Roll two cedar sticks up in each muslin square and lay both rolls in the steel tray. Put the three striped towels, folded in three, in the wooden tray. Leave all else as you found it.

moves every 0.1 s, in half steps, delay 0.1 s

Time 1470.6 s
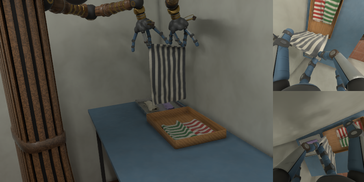C515 R572552719526594521425534443000t500491680i615500677m500509681r379500676e537467602 L515550703521597513475518405000t500509676i616500677m500491676r384500677e416489756

R497498498
hold
hold
R499504497 L498504496
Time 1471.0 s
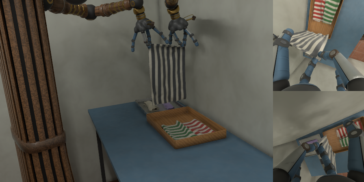C515 R572552719527594521425534443000t500491680i615500677m500509681r379500676e537467602 L515550703522597513475518405000t500509676i616500677m500491676r384500677e416489756

R499516497e494524513 L498516496e501520498
R499532497e494540513 L497530498e501534498
R498544499e495550511 L498544499e501544498
R498540499e495548511 L498540499e501542498
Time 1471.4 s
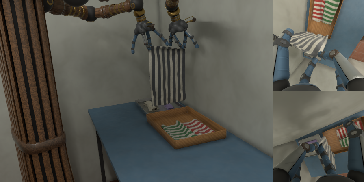C515 R572559720526594521425534443000t500491680i615500677m500509681r379500676e537473602 L515557703522597513475518405000t500509676i616500677m500491676r384500677e416496756

R497536498e495544511 L498534496e503538499
R498536496e496544509 L498534496e503538499
R498538496e495548511 L498538496e503542499
R498538496e495550511 L497538498e501544498
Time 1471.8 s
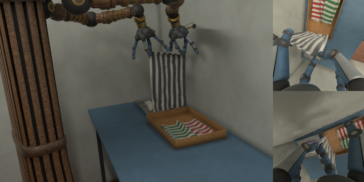C515 R572567720526594521425534443000t500491680i615500677m500509681r379500676e537482602 L515565703522597513475518405000t500509676i616500677m500491676r384500677e416504756

R499534497e495546511 L497534498e501540498
R499532497e495542511 L498532499e503536499
R497528498e496542509 L499528497e503534499
R497518498e496534509 L498516496e503526499
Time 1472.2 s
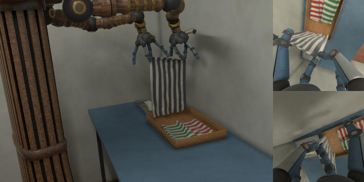C515 R572576719526594521425534443000t500491680i615500677m500509681r379500676e537490602 L515573703522597513475518405000t500509676i616500677m500491676r384500677e416513756

R499504497
hold
hold
hold
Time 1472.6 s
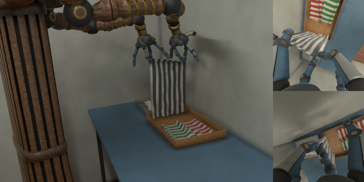C515 R572577719527594521425534443000t500491680i615500677m500509681r379500676e537491602 L515574703522597513476518405000t500509676i616500677m500491676r384500677e416514756

hold
L498500499
hold
hold
